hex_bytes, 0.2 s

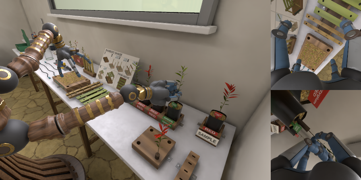R 232 361 566, 90 21 39, 19 -98 9, 0, tips 0 34 114, 9 0 178, -1 -8 139, -10 0 178. L -437 374 895, 24 95 22, 49 8 -87, 195, tips 0 110 179, 110 0 179, 0 -110 179, -110 0 179. Base. Camera 561, 1 53 85, 100 -2 0

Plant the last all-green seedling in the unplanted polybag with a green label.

8027A9815800800800FFF800800800800800800800800800800800800800800800800800800000800800800800800800800800800800800800800800800
